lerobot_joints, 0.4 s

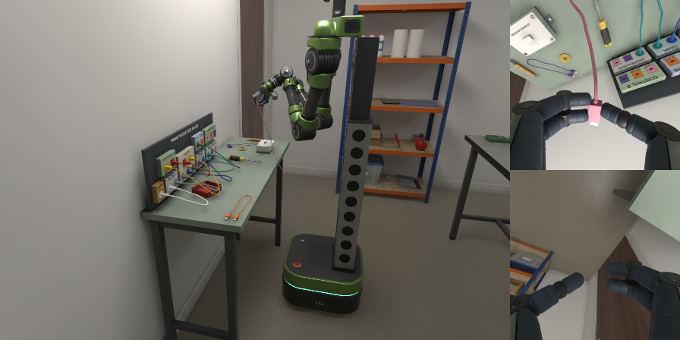R joints 43 -5 136 -53 -115 -99, 251 -519 1052, 9 -28 -95, 85 52 -7, 26, tips 0 -22 130, 12 21 131, -12 21 131. L joints -55 14 131 -72 -111 -103, 452 -31 1188, 59 -9 -80, 44 87 23, 10, tips 0 14 128, 12 -13 130, -12 -13 130. Torso joints 702. Base. Camera -11 1794 1544, 23 -90 -37, -97 -25 0
{"right_j1.pos": 43.2, "right_j2.pos": -5.5, "right_j3.pos": 136.0, "right_j4.pos": -53.4, "right_j5.pos": -115.0, "right_j6.pos": -99.4, "right_grip.pos": 21, "right_thumb_x.pos": 0.0, "right_thumb_y.pos": -22.1, "right_thumb_z.pos": 129.7, "right_index_x.pos": 11.5, "right_index_y.pos": 21.0, "right_index_z.pos": 130.9, "right_middle_x.pos": -11.5, "right_middle_y.pos": 21.2, "right_middle_z.pos": 130.7, "left_j1.pos": -54.6, "left_j2.pos": 14.3, "left_j3.pos": 131.0, "left_j4.pos": -71.7, "left_j5.pos": -111.3, "left_j6.pos": -103.3, "left_grip.pos": 8, "left_thumb_x.pos": 0.0, "left_thumb_y.pos": 14.0, "left_thumb_z.pos": 127.6, "left_index_x.pos": 11.5, "left_index_y.pos": -12.8, "left_index_z.pos": 130.0, "left_middle_x.pos": -11.5, "left_middle_y.pos": -13.4, "left_middle_z.pos": 129.7, "t1.pos": 702.4, "forward.pos": 0.0, "left.pos": 0.0, "turn_left.pos": 0.0}

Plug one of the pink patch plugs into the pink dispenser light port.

{"right_j1.pos": 43.2, "right_j2.pos": -5.4, "right_j3.pos": 135.9, "right_j4.pos": -53.3, "right_j5.pos": -115.0, "right_j6.pos": -99.4, "right_grip.pos": 21, "right_thumb_x.pos": 0.0, "right_thumb_y.pos": -21.8, "right_thumb_z.pos": 129.3, "right_index_x.pos": 11.5, "right_index_y.pos": 21.4, "right_index_z.pos": 131.2, "right_middle_x.pos": -11.5, "right_middle_y.pos": 21.8, "right_middle_z.pos": 130.8, "left_j1.pos": -54.6, "left_j2.pos": 14.4, "left_j3.pos": 130.9, "left_j4.pos": -71.7, "left_j5.pos": -111.2, "left_j6.pos": -103.2, "left_grip.pos": 0, "left_thumb_x.pos": 0.0, "left_thumb_y.pos": 6.6, "left_thumb_z.pos": 124.2, "left_index_x.pos": 11.5, "left_index_y.pos": -1.9, "left_index_z.pos": 123.0, "left_middle_x.pos": -11.5, "left_middle_y.pos": -5.9, "left_middle_z.pos": 125.7, "t1.pos": 702.5, "forward.pos": 0.0, "left.pos": 0.0, "turn_left.pos": 0.0}
